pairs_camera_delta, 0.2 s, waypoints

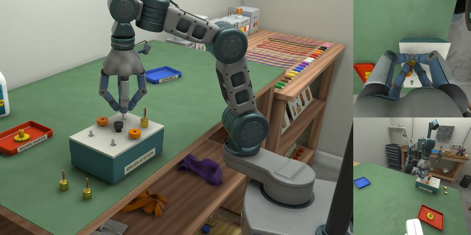R -143 -33 1121, -5 90 43, 19 44 -88, 14, tips 0 -17 157, 16 0 157, 0 16 157, -17 0 157. Base. Camera 1653, 5 -90 -44

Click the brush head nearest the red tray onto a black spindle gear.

position x=+0 y=+5 z=+2 rotation rx=+0.1 ry=+0.0 rz=+0.1 grip=-13 thumb thumb_x=+0 thumb_y=+15 thumb_z=-8 index index_x=-23 index_y=+0 index_z=-14 middle middle_x=+0 middle_y=-24 middle_z=-14 ring ring_x=+22 ring_y=+0 ring_z=-13
